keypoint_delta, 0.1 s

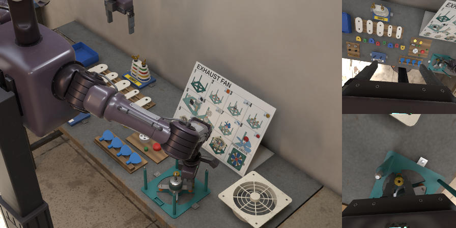R 62 1412 1241, 0 100 0, -29 0 -96, 22. L -202 985 1672, 0 100 0, 73 0 -68, 110. Base. Camera 1452, -1 65 76, 100 1 0

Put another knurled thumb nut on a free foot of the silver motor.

R500500501509500482492500518 L500500500 B500500500
